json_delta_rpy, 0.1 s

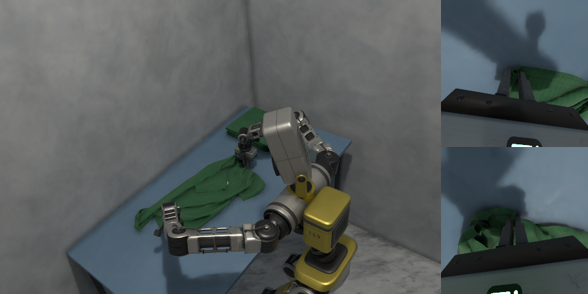R 535 -293 15, 0 1 -100, -100 -5 0, 6. L 520 275 14, 10 0 -99, 96 -26 10, 17. Base. Camera -495 917 1404, 56 -56 -61, -77 -63 -13

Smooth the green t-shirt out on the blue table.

{"right": {"grip": 0.07}, "left": {"position": {"x": -0.1, "y": 0.0, "z": 0.0}, "rotation": {"roll": -0.2, "pitch": -0.3, "yaw": 0.0}, "grip": 0.13}}
